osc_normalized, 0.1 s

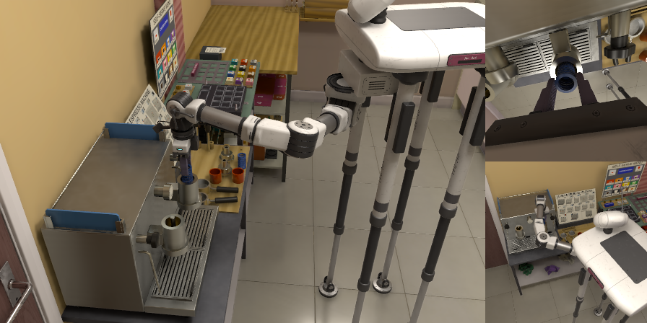R 783 117 324, -1 1 -100, -26 -97 -1, 35. Base. Camera 782 1364 1211, -12 -81 -57, -99 15 0

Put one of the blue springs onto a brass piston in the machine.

[0.001, -0.001, -0.052, 0.000, 0.000, 0.000, 1.00, 0.000, 0.000, 0.000]
